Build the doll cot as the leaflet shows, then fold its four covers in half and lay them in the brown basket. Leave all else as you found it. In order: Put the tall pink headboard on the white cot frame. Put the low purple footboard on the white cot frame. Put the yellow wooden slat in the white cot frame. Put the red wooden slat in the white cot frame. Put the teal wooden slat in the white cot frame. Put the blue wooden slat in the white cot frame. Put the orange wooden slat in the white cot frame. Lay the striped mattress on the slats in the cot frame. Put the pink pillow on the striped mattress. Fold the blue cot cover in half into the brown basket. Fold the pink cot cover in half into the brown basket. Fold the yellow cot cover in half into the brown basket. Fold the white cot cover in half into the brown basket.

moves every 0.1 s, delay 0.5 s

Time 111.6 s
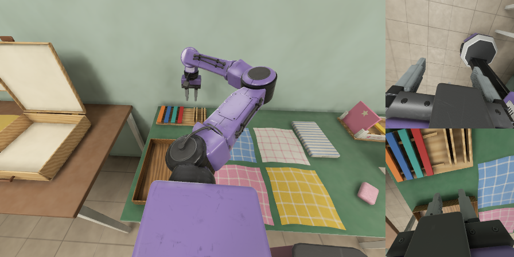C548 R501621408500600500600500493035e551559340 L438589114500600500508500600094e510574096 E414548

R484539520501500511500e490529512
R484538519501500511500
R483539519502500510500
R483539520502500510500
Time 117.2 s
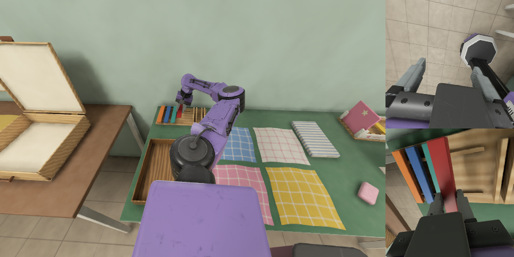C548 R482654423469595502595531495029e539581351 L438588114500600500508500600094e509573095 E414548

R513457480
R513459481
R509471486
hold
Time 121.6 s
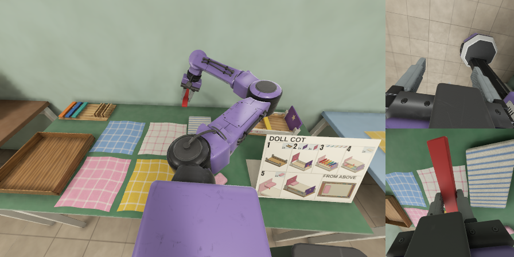C548 R492621408469595502595531493029e555568337 L438589114500600500508500600094e509574096 E414548

B481500500
B487500500
B493500500
B498500497
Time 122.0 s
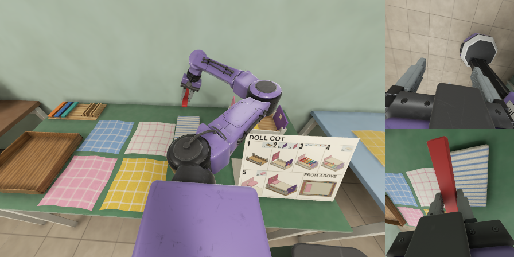C548 R492621408469595502595531494029e555568337 L438589114500600500508500600094e509574096 E414548

B500500487
B500500471
R502500500500501500500 L500500501 B500500455
L500499501 B500500442
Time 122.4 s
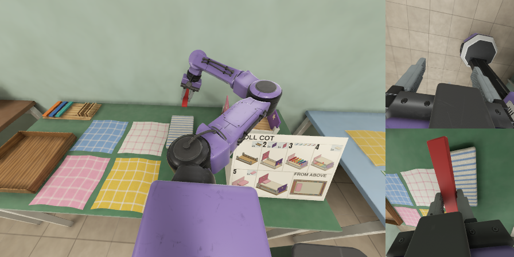C548 R492621408469595502595531494029e555568337 L438589114500600500508500600094e509574096 E414548

R503500501 B500500434
B500500430
L499501500 B500500429
B500500433
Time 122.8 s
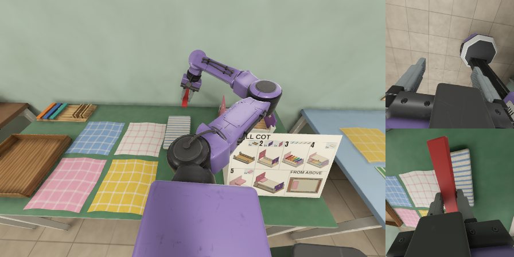C548 R493621408469595502595531494029e556568337 L438589114500600500508500600094e510574096 E414548

B500500441
B500500452
R499500499 B500500466
L501500499 B500500482
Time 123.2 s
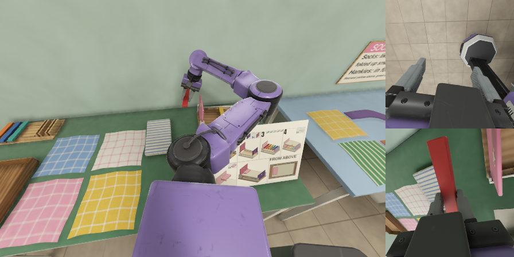C548 R493621408469595502595531493029e556568336 L437589114500600500508500600094e509574095 E414548

R498499499
R498499499
hold
hold
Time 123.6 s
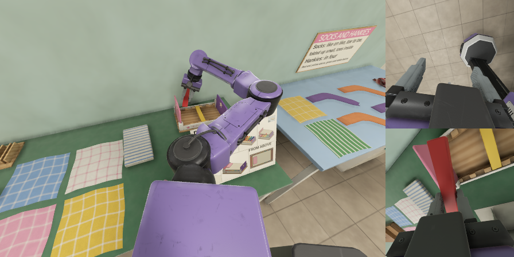C548 R493621408469595502595531493029e556568336 L437589114500600500508500600094e509574095 E414548

hold
hold
hold
Re499490499
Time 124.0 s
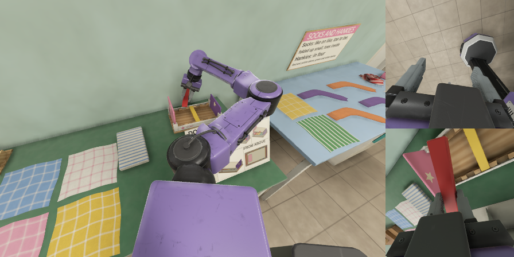C548 R493621408469595502595531493029e556568337 L438589114500600500508500600094e509574096 E414548

Re497479498
Re495473498
Re494476499
hold
hold
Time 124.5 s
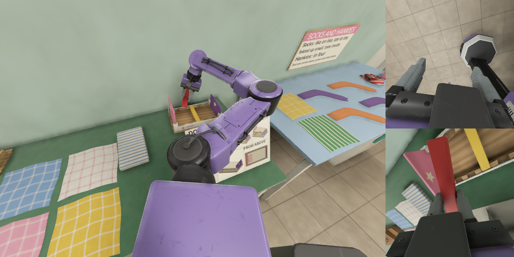C548 R492621408469595502595531493029e556568337 L438589114500600500508500600094e509574096 E414548

hold
R500501501500499500500
R495510504500493500500
R490520507500486500500
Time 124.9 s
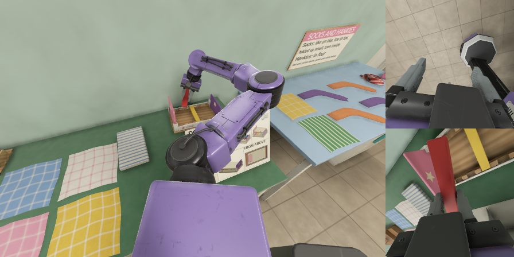C548 R492621408469595502595531493029e554560336 L438589114500600500508500600094e509574096 E414548

R486527510500481500500
R485530512500479500500
R485530513501478500500
R485530511501480500500
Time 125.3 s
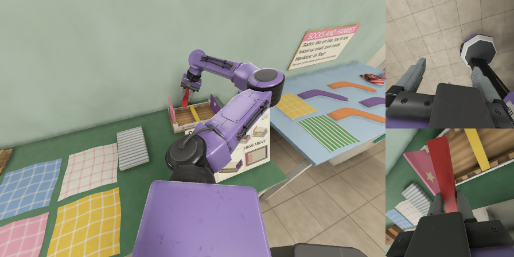C548 R492621408469595502595531493029e554559336 L438589114500600500508500600094e509574096 E414548

R488529507501486500500
R492529502
R495528500
R496528499
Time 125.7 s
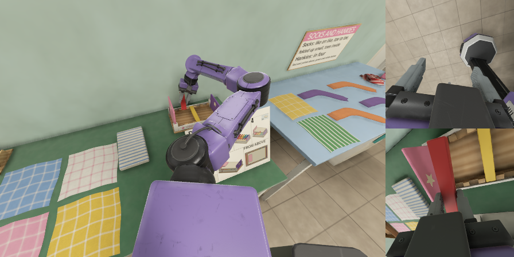C548 R488630411470595495594531514029e549564342 L438589114500600500508500600094e509574095 E414548

R495528498
R496527498e497512503
R497519499e498510502
Re499505501
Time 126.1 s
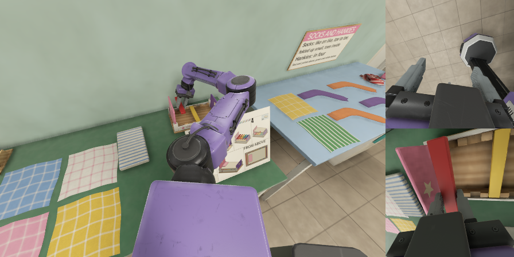C548 R484641414471595490591531529029e543570348 L438589114500600500508500600094e509574095 E414548

hold
hold
hold
hold
